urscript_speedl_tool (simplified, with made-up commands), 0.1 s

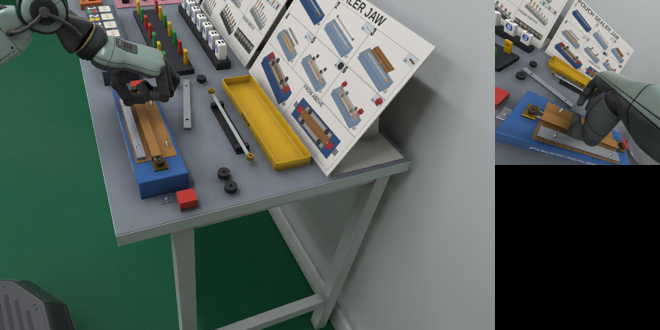R -162 489 703, 14 99 5, 96 -15 22, 10, tips 23 36 129, 24 77 131, 8 53 89, -13 49 80. Base. Camera 1361, 5 68 73, 100 -7 0

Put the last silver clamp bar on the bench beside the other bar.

speedl(in_tool([-0.125, -0.116, -0.018, -0.40, 0.01, -0.25]), a=5)
rq_move(234)
set_thumb([0.000, 0.000, 0.000])
set_index([0.000, 0.000, 0.000])
set_middle([0.000, 0.000, 0.000])
set_ring([0.000, 0.000, 0.000])
set_base([0.000, 0.000, 0.00])
